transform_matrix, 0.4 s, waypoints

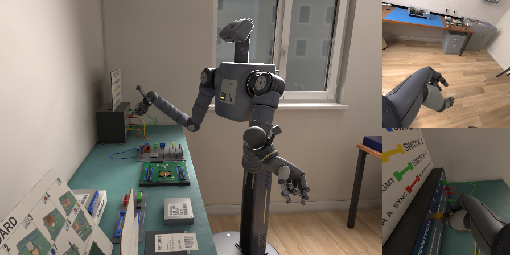R 384 -693 174, 64 -33 -69, -53 -84 -9, 0, tips 15 45 125, 15 59 127, 6 44 74, -10 40 65, -22 40 59. L 337 647 171, 37 62 -70, 92 -34 19, 17, tips 15 -24 124, 15 -69 125, 6 -43 74, -9 -40 65, -22 -39 59. Base. Camera 978 1169 577, -47 -84 -25, -87 49 1
right matrix: 0.554 -0.530 0.642 0.384 -0.422 -0.843 -0.333 -0.693 0.718 -0.086 -0.691 0.174; gripper: 0.000; thumb: 0.015 0.045 0.125; index: 0.015 0.059 0.127; middle: 0.006 0.044 0.074; ring: -0.010 0.040 0.065; little: -0.022 0.040 0.059
left matrix: 0.115 0.922 0.369 0.337 0.712 -0.335 0.616 0.647 0.692 0.192 -0.696 0.171; gripper: 0.017; thumb: 0.015 -0.024 0.124; index: 0.015 -0.069 0.125; middle: 0.006 -0.043 0.074; ring: -0.009 -0.040 0.065; little: -0.022 -0.039 0.059
base: 0.000 0.000 0.000

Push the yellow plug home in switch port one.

right matrix: 0.564 -0.516 0.644 0.400 -0.407 -0.853 -0.327 -0.695 0.718 -0.078 -0.691 0.174; thumb: 0.020 0.079 0.107; index: 0.024 0.016 0.104; middle: 0.006 0.044 0.068; ring: -0.010 0.040 0.060; little: -0.021 0.040 0.055
left matrix: 0.117 0.923 0.367 0.339 0.712 -0.335 0.616 0.647 0.692 0.190 -0.697 0.170; index: 0.015 -0.070 0.126; middle: 0.007 -0.043 0.073; little: -0.021 -0.039 0.059
